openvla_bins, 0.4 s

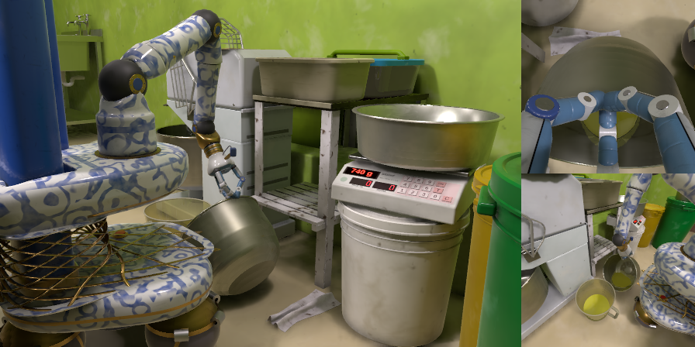R -85 73 1395, 41 89 -22, -91 37 -19, 1, tips 0 -10 143, 5 -1 139, -10 5 148. Camera 769, 1 -96 -26

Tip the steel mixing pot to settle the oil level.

136 130 119 134 128 133 21 128 128 128 128 128 128 128 128 128
